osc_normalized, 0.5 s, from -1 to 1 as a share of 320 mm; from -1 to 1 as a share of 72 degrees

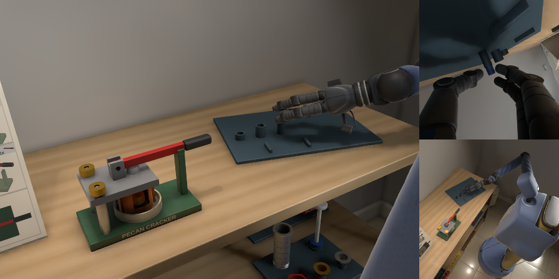R 667 -126 64, 66 66 -35, -50 74 46, 23, tips 0 -23 177, 15 22 178, -15 22 178. Camera -75 464 481, 79 -40 -46, -47 -88 -4

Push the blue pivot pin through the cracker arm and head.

[0.000, -0.001, 0.000, 0.000, 0.000, 0.000, 0.90, 0.000, 0.024, -0.002, 0.000, -0.042, -0.011, 0.000, 0.063, 0.000]
